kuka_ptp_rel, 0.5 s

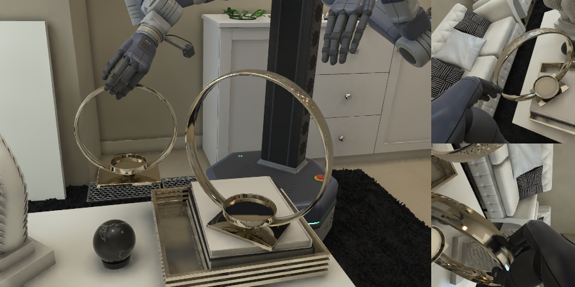R joints 18 77 -82 69 33 -59 3, 701 -91 346, 44 -47 -77, 72 69 -1, 7, tips 16 31 124, 21 52 125, 4 53 124, -12 64 121, -28 49 109. L joints 62 69 -47 102 58 -99 18, 498 337 455, 0 0 -100, -100 0 0, 96, tips 15 12 123, 21 -106 124, 4 -106 125, -13 -107 122, -28 -104 102. Torso joints 338. Camera 1323 563 595, -78 -49 -39, -54 84 2

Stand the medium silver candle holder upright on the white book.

R: PTP_REL {A1 -10.77, A2 -0.23, A3 -1.68, A4 7.42, A5 -5.96, A6 -14.56, A7 14.83}
R: GRIP(0.0)
